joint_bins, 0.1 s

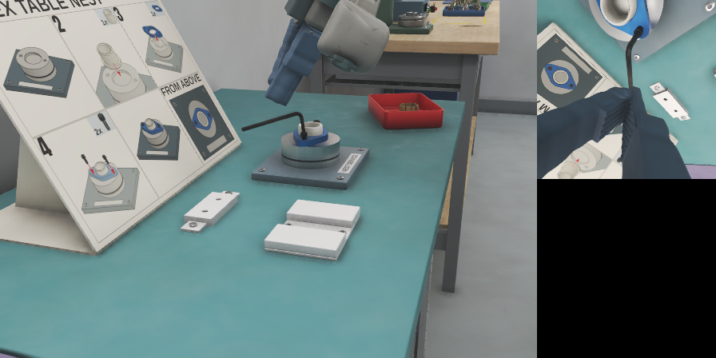R joints -24 39 120 -25 -10 -6, 557 254 128, 43 27 -86, -78 59 -20, 0. Torso joints 315. Camera 19 829 297, 65 -67 -35, -72 -69 -2

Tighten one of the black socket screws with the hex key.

126 128 125 131 136 122 0 128
